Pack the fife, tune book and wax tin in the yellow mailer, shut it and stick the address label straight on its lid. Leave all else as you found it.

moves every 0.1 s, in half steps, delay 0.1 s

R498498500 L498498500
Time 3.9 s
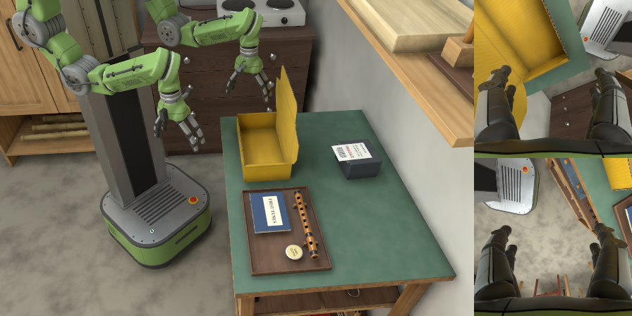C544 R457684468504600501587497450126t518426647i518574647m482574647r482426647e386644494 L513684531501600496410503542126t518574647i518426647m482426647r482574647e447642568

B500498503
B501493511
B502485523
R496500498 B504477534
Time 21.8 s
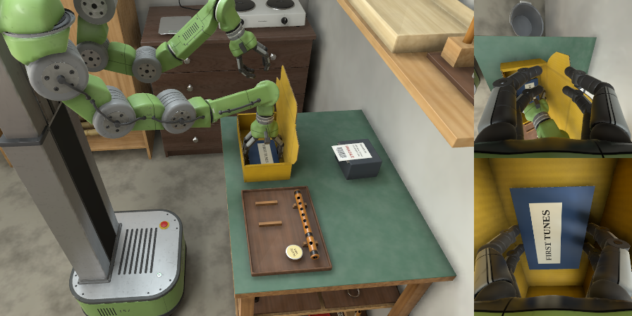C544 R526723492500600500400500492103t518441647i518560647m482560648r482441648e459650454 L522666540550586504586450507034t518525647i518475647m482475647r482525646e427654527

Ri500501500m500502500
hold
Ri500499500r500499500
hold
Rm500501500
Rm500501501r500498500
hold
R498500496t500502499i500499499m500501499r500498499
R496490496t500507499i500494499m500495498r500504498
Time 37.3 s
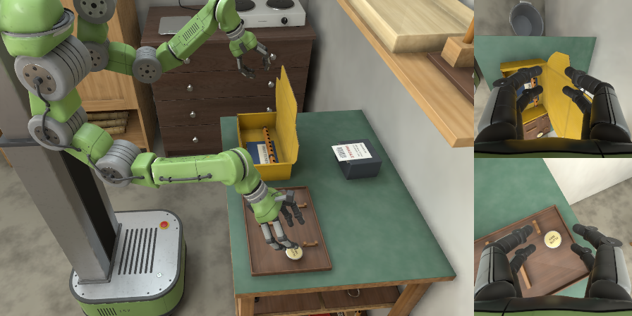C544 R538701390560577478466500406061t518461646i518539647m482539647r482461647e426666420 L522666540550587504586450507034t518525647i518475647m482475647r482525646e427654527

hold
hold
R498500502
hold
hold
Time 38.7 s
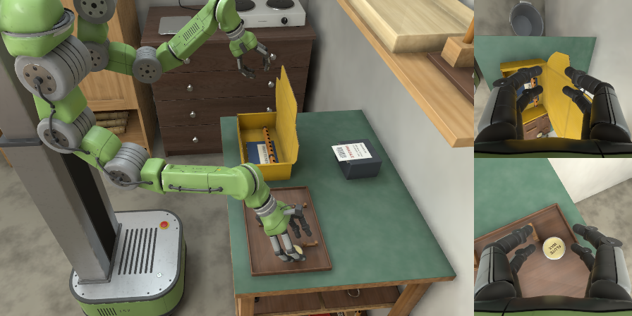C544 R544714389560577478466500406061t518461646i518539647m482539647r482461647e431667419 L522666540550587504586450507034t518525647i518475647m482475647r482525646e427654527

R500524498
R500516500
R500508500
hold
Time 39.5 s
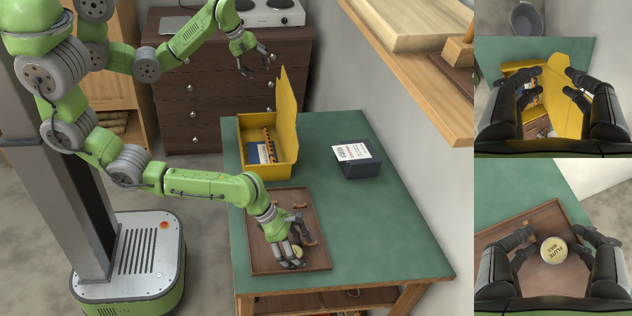C544 R545720388560577478466500406051t518467646i518534646m482536647r482464646e432668419 L522666540550587504586450507034t518525647i518475647m482475647r482525646e427654527

Rt500504500i500496500m500489500r500511500
Rt500504500i500495500m500495500r500505500
Rt500502500i500497499m500496499r500504499
Rt500506498i500490497m500489497r500511497
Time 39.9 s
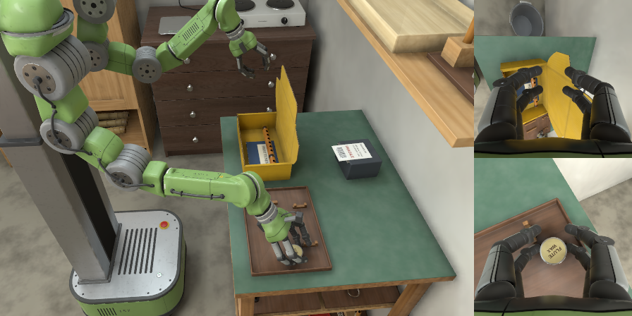C544 R545720388560577478466500406034t518475646i518525646m482530647r482470647e432668419 L522665540550586504586450507034t518525647i518475647m482475647r482525646e427654527

Rt500509497i500485495m500482495r500518495
Rt500510497i500484495m500479494r500521494
Ri500490497m500480494r500520494
Rt500501500i500498500m500482495r500518495
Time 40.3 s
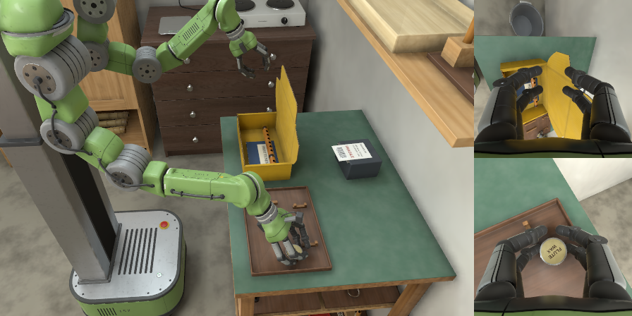C544 R545720388560577478466500406008t518485643i518510641m482528646r482472646e432668419 L522666540550587504586450507034t518525647i518475647m482475647r482525646e427654527

Rt500490503i500515505m500494500r500506500
Rt500490504
Rm500492501r500508501
Rt500498501m500491500r500509500
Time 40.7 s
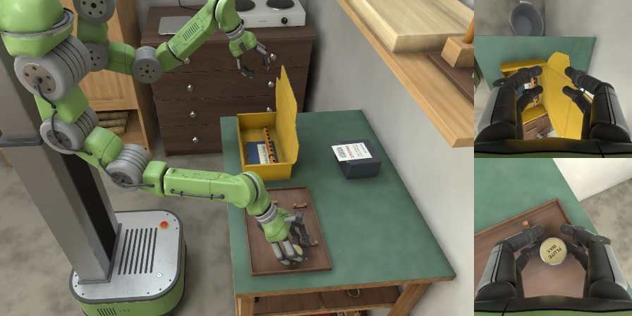C544 R545720388560577478466500406027t518478646i518521646m482529647r482471647e432668419 L522665540550586504586450507034t518525647i518475647m482475647r482525646e427654527

Rm500490499r500510499
Rm500489498r500511498
R498504500i500500501m500488498r500512498
R498494500m500487498r500513498
R496480504m500486497r500514497
R491456516500496500500m500485496r500515496
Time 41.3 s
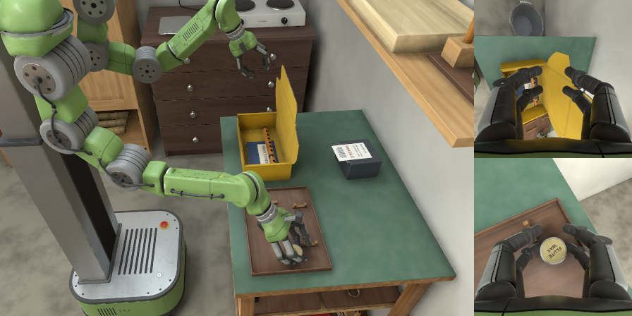C544 R545719389560577478466500406031t518477647i518524647m482529648r482471648e432668419 L522666540550587504586450507034t518525647i518475647m482475647r482525646e427654527

R482440535500492500500r500516496
R469436560500486500500m500484495r500516495
R460442580500482500500m500483495r500517495
R458444588500480500500m500482494r500518495
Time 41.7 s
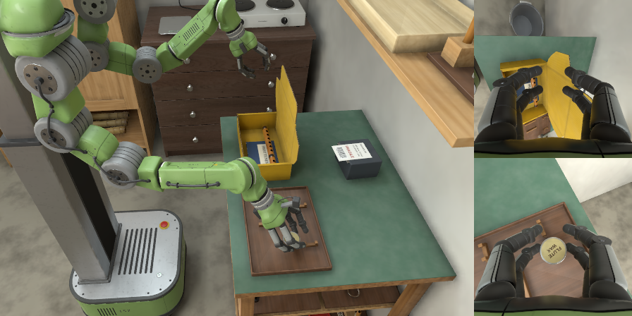C544 R542709395561577481471500404031t518477647i518523647m482528648r482472648e428667420 L522665539550587504586450507034t518525647i518475647m482475647r482525646e427654527

R459446592500480500500m500481494r500519494
R463454596502480502500r500520494
R467466600502482504500m500480494
R475478605500484504500m500479493r500521493
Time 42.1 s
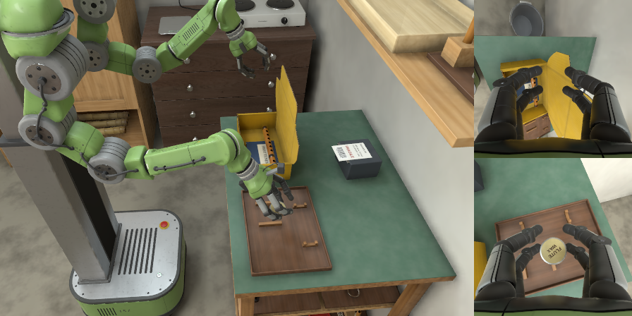C544 R533698417563577491486500401031t518477647i518523647m482528648r482472648e418666424 L522665540550587504586450507034t518525647i518475647m482475647r482525646e427654527

R480490611500486506500m500478493r500522493
R484496615502486508500m500478492r500523492
R486498615502486508500m500477492
R486498613500486508500m500476492r500524492
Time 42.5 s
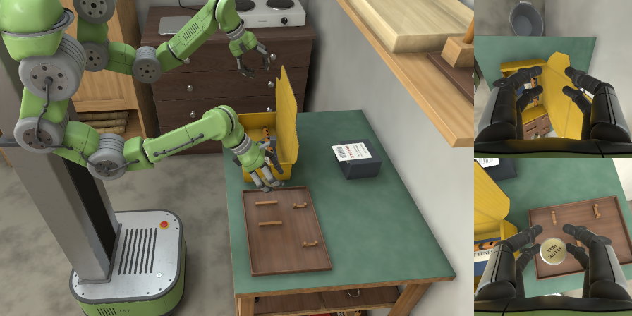C544 R530696437561579496495499400031t518477647i518523647m482528647r482472648e418665426 L522665540550587504586450507034t518525647i518475647m482475647r482525646e427654527

R484498613500488508500m500475491r500524491
R484498613502488508500m500474491r500525491
R484498613502488506500r500526491
R484504611502490506500m500473491r500527491
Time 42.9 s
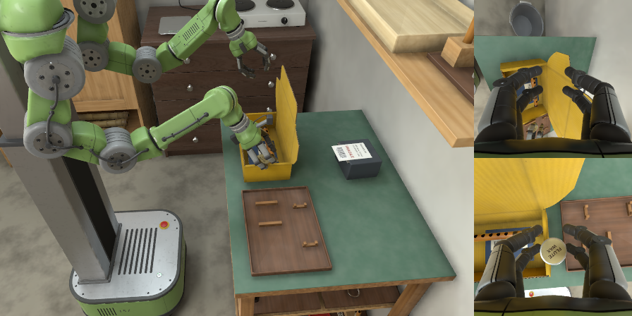C544 R526696464556583502504499400031t518477647i518523647m482528647r482472647e424663433 L522666540550587504586450507034t518525647i518475647m482475647r482525646e427654527

R485508603502492504500m500472490r500527490
R488510581r500528490
R491508557m500471490r500529489
R493506528m500470489
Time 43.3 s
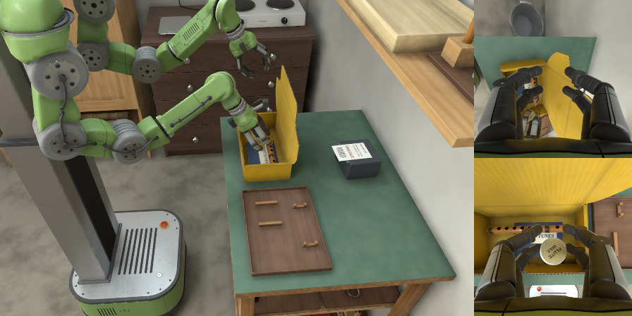C544 R524697482554584504508500400031t518477647i518523647m482528647r482472647e427662438 L522666540550587504586450507034t518525647i518475647m482475647r482525646e427654527

Rr500530489
Rm500469488r500531488
Rm500468488
Rr500532488
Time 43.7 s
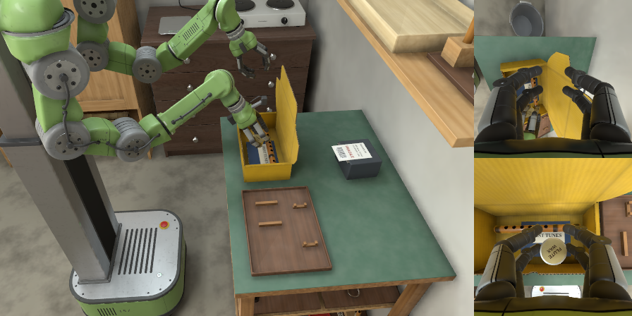C544 R524698486554584505509500400031t518477647i518523647m482528647r482472647e428662440 L522666540550587504586450507034t518525647i518475647m482475647r482525646e427654527

Rm500467487r500533487
R498498498m500466487
R498498496r500534486
Rm500465486
Rm500464486r500535486
Rr500536485
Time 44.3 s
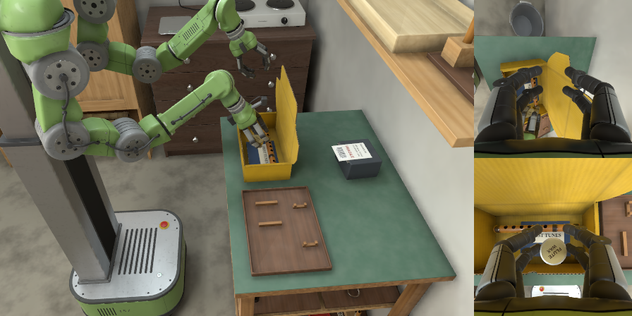C544 R524698486554584505509500400031t518477647i518523647m482528647r482472647e428663439 L522666540550587504586450507034t518525647i518475647m482475647r482525646e427654527

Rm500463485
R500502500r500537484
R502510500m500462484
R502526500r500538483
R502544500498502500500m500461484r500539483
R502556500
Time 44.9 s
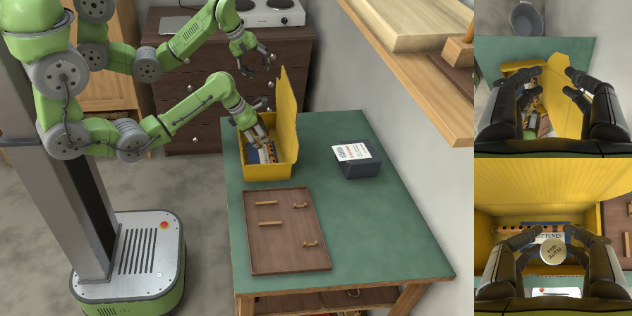C544 R524701486554584505509500400031t518477647i518523647m482527647r482472647e428663440 L522666540550587504586450507034t518525647i518475647m482475647r482525646e427654527

R502558500m500461483r500540482
R500556498
R498548498
R498534498
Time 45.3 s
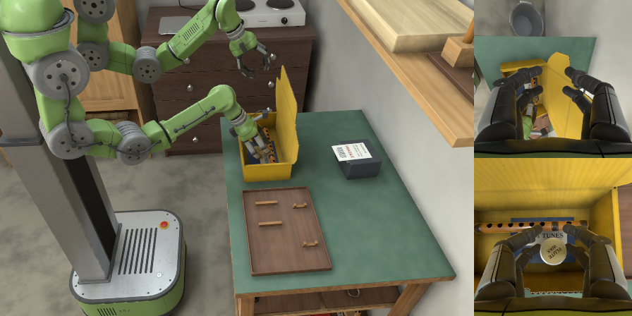C544 R525713486554584504508499400031t518477647i518523647m482527647r482472647e428666440 L522666540550587504586450507034t518525647i518475647m482475647r482525646e427654527

R498520498
R498510498t500494500i500506500m500466485r500535485
R498502500t500488500i500512500m500472487r500529487
Rt500484500i500516500m500478490r500522490
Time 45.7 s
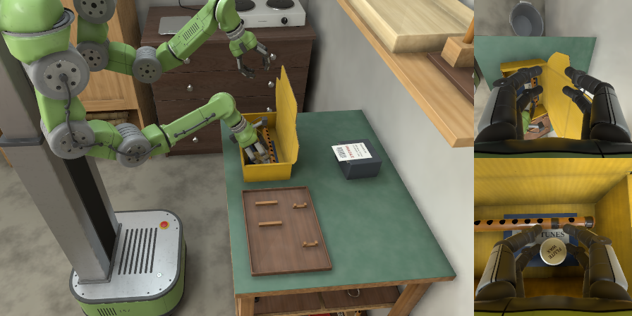C544 R525718486554584504508499400033t518475647i518524647m482527647r482472647e428667439 L522666540550587504586450507034t518525647i518475647m482475647r482525646e427654527

Rt500487500i500513500m500482492r500518492
Rm500484493r500516493
Rm500487495r500514495
R498498498m500489497r500511496
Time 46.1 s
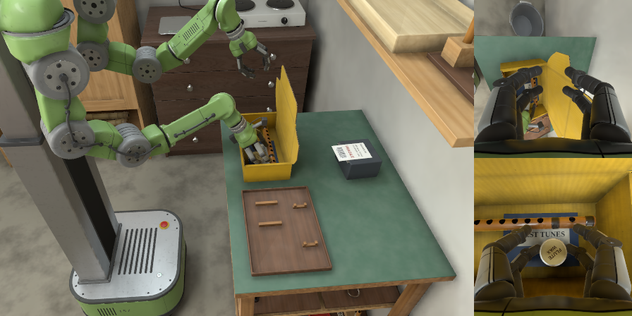C544 R525719486554584504508499400065t518459647i518540647m482528645r482472645e428667439 L522666540550587504586450507034t518525647i518475647m482475647r482525646e427654527

Rm500491498r500509497
Rm500494499r500506498
Rm500496499r500504499
Rm500499500r500502500
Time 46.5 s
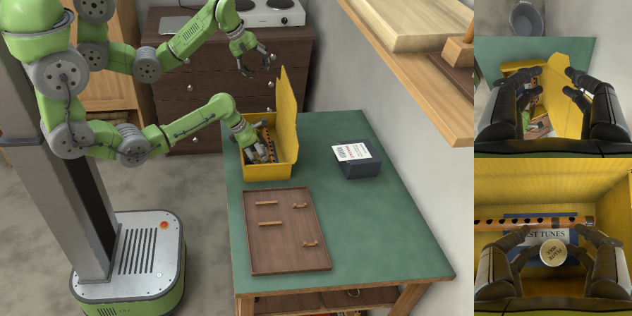C544 R525719486554584504508499400067t518458647i518541647m482529645r482471644e427667439 L522666540550587504586450507034t518525647i518475647m482475647r482525646e427654527

Rm500501501r500499501
Rm500503501r500497501
Rm500505501r500495501
Rm500509501r500491501
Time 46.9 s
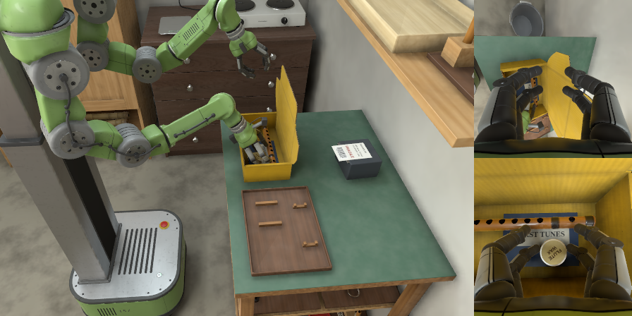C544 R525719486554584504508499400067t518458647i518541647m482531645r482470645e427667439 L522666540550587504586450507034t518525647i518475647m482475647r482525646e427654527

Rm500509501r500491501
Rm500507501r500493501
hold
Rm500502500r500498500
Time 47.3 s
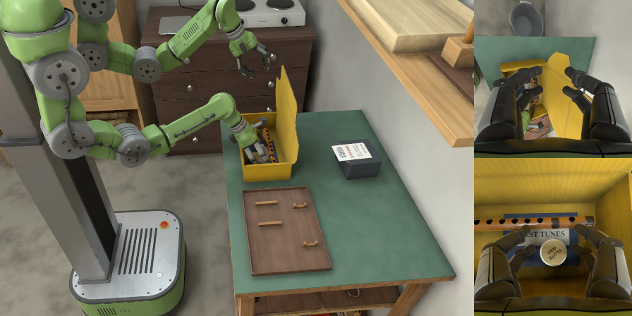C544 R525719486554584504508499400067t518458647i518541647m482540647r482460646e427667439 L522666540550587504586450507034t518525647i518475647m482475647r482525646e427654527

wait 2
R498488498
R498472498t500503500i500497500m500497500r500503500
R494446498t500508500i500492500m500492500r500509500
R490428497t500512500i500488500m500488500r500512500
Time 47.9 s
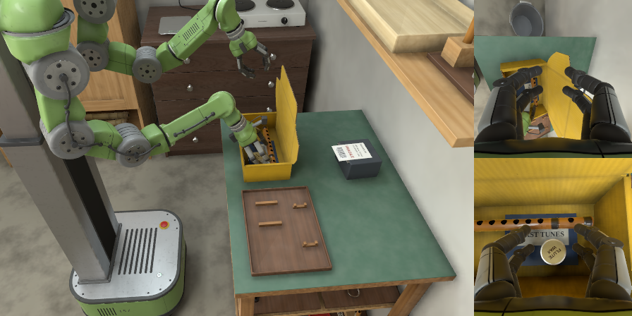C544 R525716486554584504508500400066t518458647i518541647m482541647r482459646e427667439 L522666540550587504586450507034t518525647i518475647m482475647r482525646e427654527

R490418493504506500500t500512500i500488500m500488500r500512500
R491424484508514502500t500505500i500496500m500496500r500504500
R495440474510522505500t500506499i500492498m500492499r500508499
R498456468514528507500t500503500i500497500m500497500r500502500
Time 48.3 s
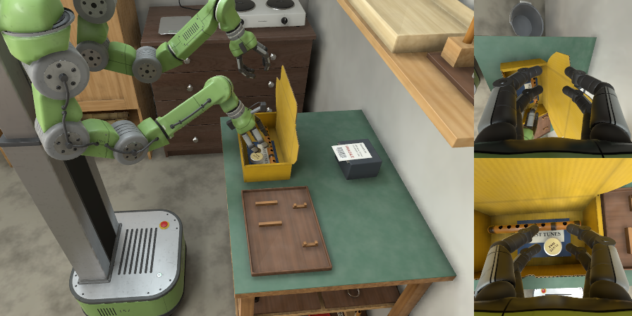C544 R523701484554584504504503400042t518471647i518529647m482530647r482471647e427664439 L522666540550587504586450507034t518525647i518475647m482475647r482525646e427654527

R500466464516532507500t500502500i500498500m500498500
R500468462518534507500t500507498i500491498m500492498r500508498
R498468460518534507500t500502500i500498500m500498500r500502500
R498466462516534507500t500503499i500495499m500495499r500505499
